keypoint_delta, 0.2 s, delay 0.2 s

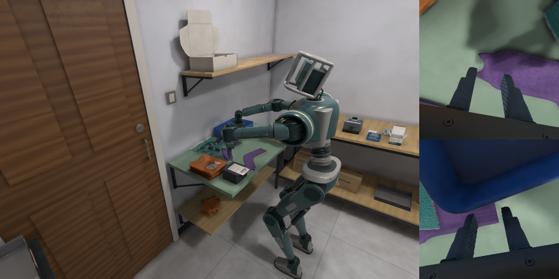R 196 759 1570, 0 100 1, 76 -1 65, 34. L 93 762 1305, 0 100 -1, -13 1 99, 34. Base. Camera 806, -3 43 90, 100 7 0

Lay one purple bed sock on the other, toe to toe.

R500533501500500499500500500 L500533500499501500499501500 B500500500
